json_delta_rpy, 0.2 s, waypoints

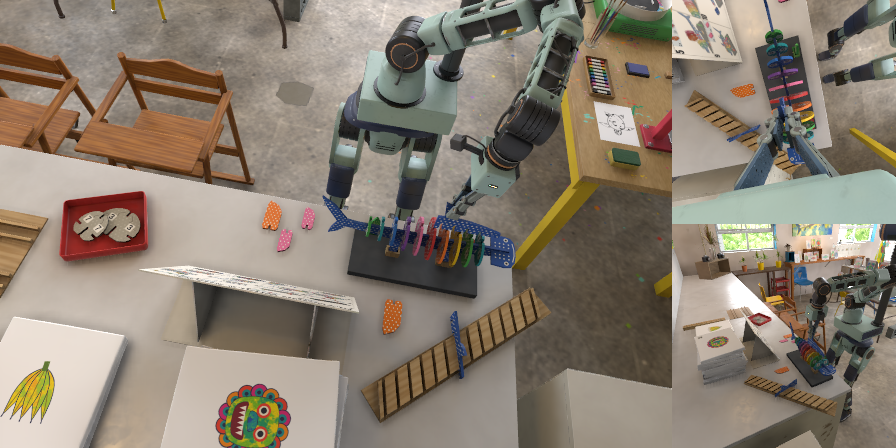R 481 142 267, 1 -17 -98, -100 0 0, 5. Base. Camera 1120 -94 1100, -55 -1 -83, -15 98 9

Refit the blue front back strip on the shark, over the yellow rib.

{"arm": {"position": {"x": -9.0, "y": -3.5, "z": -8.9}, "rotation": {"roll": -0.2, "pitch": 0.2, "yaw": -0.6}, "grip": 0.00}, "base": {"forward": 0.0, "left": -0.2, "turn_left": 0.0}}
